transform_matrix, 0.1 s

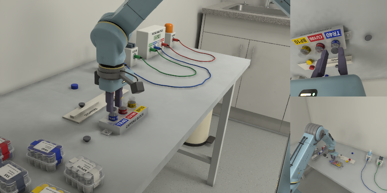R 612 115 63, -1 0 -100, 0 100 0, 27. Camera 208 689 424, 43 -80 -42, -87 -49 6
matrix: -1.000 0.000 -0.010 0.612 0.000 1.000 -0.001 0.115 0.010 -0.001 -1.000 0.063; gripper: 0.027

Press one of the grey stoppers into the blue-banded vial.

matrix: -1.000 0.000 -0.010 0.612 0.000 1.000 -0.001 0.116 0.010 -0.001 -1.000 0.065
